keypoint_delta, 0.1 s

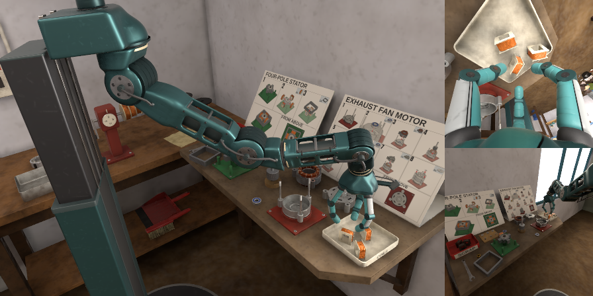R 293 652 705, -16 97 -20, -61 -26 -75, 50, tips 0 -34 153, 29 17 152, -29 17 152. Base. Camera 732, -5 49 87, 100 9 0

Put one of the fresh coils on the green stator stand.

R500500500498500497503502504t500500499i500500500m500500500
